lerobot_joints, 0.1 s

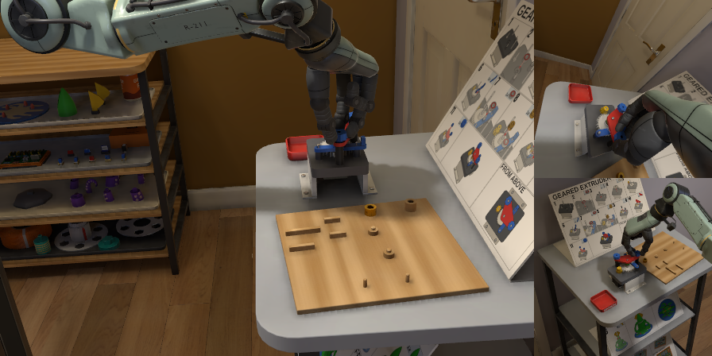R joints 30 3 96 32 -81 -62, 520 -120 122, 0 -1 -100, 85 53 0, 15, tips 20 38 148, 30 72 149, 7 72 149, -13 51 67. Torso joints 825. Camera 193 -927 483, 22 86 -45, 96 -28 -7
{"j1.pos": 30.1, "j2.pos": 2.8, "j3.pos": 96.3, "j4.pos": 32.4, "j5.pos": -81.3, "j6.pos": -62.3, "grip.pos": 13, "thumb_x.pos": 20.3, "thumb_y.pos": 38.3, "thumb_z.pos": 148.1, "index_x.pos": 29.8, "index_y.pos": 72.2, "index_z.pos": 149.4, "middle_x.pos": 6.6, "middle_y.pos": 71.9, "middle_z.pos": 149.3, "ring_x.pos": -13.3, "ring_y.pos": 51.4, "ring_z.pos": 67.2, "t1.pos": 824.8}

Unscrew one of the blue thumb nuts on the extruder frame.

{"j1.pos": 31.3, "j2.pos": 9.6, "j3.pos": 87.9, "j4.pos": 37.0, "j5.pos": -92.4, "j6.pos": -80.7, "grip.pos": 0, "thumb_x.pos": 20.3, "thumb_y.pos": 73.3, "thumb_z.pos": 134.1, "index_x.pos": 27.3, "index_y.pos": 54.9, "index_z.pos": 142.4, "middle_x.pos": 6.9, "middle_y.pos": 54.7, "middle_z.pos": 141.3, "ring_x.pos": -13.3, "ring_y.pos": 51.4, "ring_z.pos": 67.1, "t1.pos": 824.7}
